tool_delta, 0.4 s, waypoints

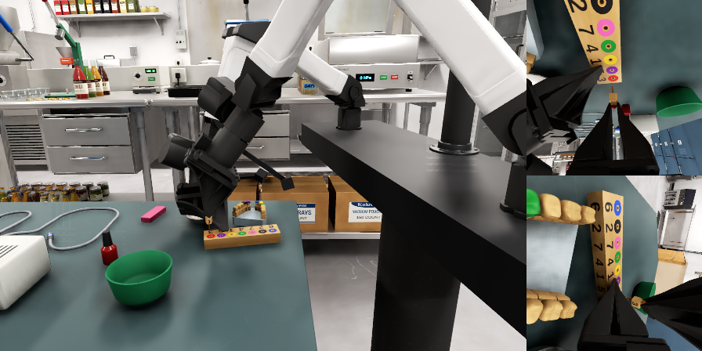R -82 297 632, 11 54 -84, -2 -84 -54, 0. L -104 252 607, -61 79 -9, 16 1 -99, 8. Camera 325, -1 29 96, 100 2 0

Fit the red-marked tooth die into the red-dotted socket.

R502500499500501501500 L502502499499501500496
